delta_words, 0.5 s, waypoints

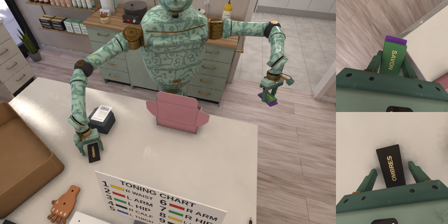R -398 917 532, 7 98 -20, -94 0 -34, 83. L 535 775 769, 8 98 -20, -91 -1 -41, 49. Base. Camera 938, -1 76 65, 100 1 0

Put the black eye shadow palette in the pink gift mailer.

R away 1 tipaway 0 close 38 L right 0 close 10 B500500500
